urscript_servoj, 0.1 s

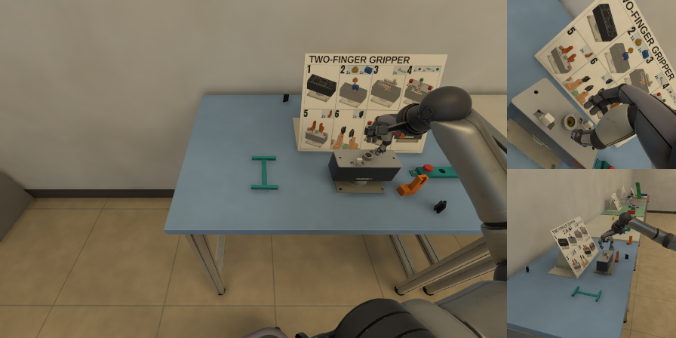R joints 150 104 56 105 -111 -83 22, 419 -475 145, 0 0 -100, 93 -36 0, 35, tips 13 16 105, 20 63 105, 5 63 105, -9 34 55. Torso joints 719. Base. Head -20 49. Camera 123 -30 539, 62 -22 -75, -34 -94 0
servoj([2.6140, 1.8208, 0.9736, 1.8301, -1.9401, -1.4434, 0.3819])
rq_move(145)
set_thumb([0.013, 0.016, 0.105])
set_index([0.020, 0.063, 0.105])
set_middle([0.005, 0.063, 0.105])
set_ring([-0.009, 0.034, 0.055])
set_torso([0.719])
set_base([0.000, 0.000, 0.0000])
set_head([-0.3501, 0.8504])

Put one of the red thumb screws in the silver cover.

servoj([2.6139, 1.8227, 0.9737, 1.8268, -1.9397, -1.4417, 0.3775])
rq_move(144)
set_ring([-0.009, 0.034, 0.056])
set_base([-0.001, -0.003, -0.0001])
